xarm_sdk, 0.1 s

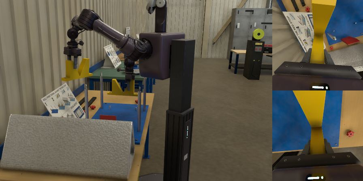R 444 -179 184, 1 1 -100, 50 -87 0, 40. L 518 314 418, 6 3 -100, -99 -8 -6, 40. Base. Camera -799 1380 715, 58 -77 -27, -80 -60 2
right.set_servo_cartesian([443.5, -179.4, 183.9, -179.8, -0.5, 29.8])
right.set_gripper_position(308)
left.set_servo_cartesian([518.3, 314.3, 417.7, -176.5, 1.4, -85.1])
left.set_gripper_position(308)
base.move(0.0, 0.0, 0.0)

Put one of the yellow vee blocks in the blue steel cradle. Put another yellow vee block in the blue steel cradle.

right.set_servo_cartesian([444.7, -178.7, 149.2, -179.8, -1.2, 29.7])
right.set_gripper_position(230)
left.set_servo_cartesian([481.8, 280.9, 420.7, -177.2, 0.5, -87.0])
left.set_gripper_position(231)
base.move(0.1, -0.2, 0.0)
